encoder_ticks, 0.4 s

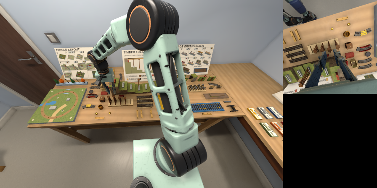R joints -19 35 25 95 -18 54 51, 444 323 166, 1 1 -100, 0 100 1, 29. Torso joints 430. Base. Camera -5 131 699, 61 -4 -79, -6 -100 0
1826,2445,2336,3124,1848,2661,2631,29,430,0,0,2048

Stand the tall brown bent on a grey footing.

1822,2458,2329,3136,1841,2637,2636,29,430,0,0,2048
